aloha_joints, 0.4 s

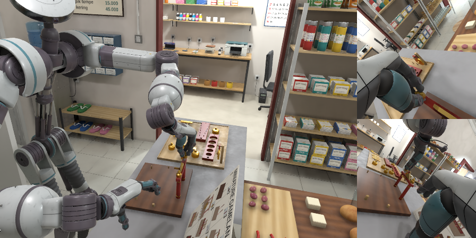R joints 22 50 -2 97 108 -66 -64, 620 -355 995, 22 43 -87, 37 79 49, 119, tips 21 -14 152, 30 130 154, 6 130 154. L joints 101 11 -102 90 63 -114 135, 687 -24 1030, -3 15 -99, -50 -86 -12, 5, tips 21 -44 153, 34 -69 155, 9 -70 155. Torso joints 544. Base. Camera 909 -969 1620, -24 88 -41, 96 28 4
[1.759, 0.195, -1.782, 1.569, 1.097, -1.989, 2.348, 0.04, 0.021, -0.044, 0.153, 0.034, -0.069, 0.155, 0.009, -0.070, 0.155, 0.387, 0.879, -0.043, 1.697, 1.890, -1.157, -1.116, 1.00, 0.021, -0.014, 0.152, 0.030, 0.130, 0.154, 0.006, 0.130, 0.154, 0.544, 0.000, 0.000, 0.000]

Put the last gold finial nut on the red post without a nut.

[1.767, 0.209, -1.796, 1.582, 1.123, -1.948, 2.360, 0.02, 0.021, -0.045, 0.153, 0.033, -0.067, 0.154, 0.009, -0.068, 0.155, 0.384, 0.878, -0.044, 1.696, 1.889, -1.156, -1.117, 1.00, 0.021, -0.014, 0.152, 0.030, 0.130, 0.154, 0.006, 0.130, 0.155, 0.545, 0.000, 0.000, 0.000]
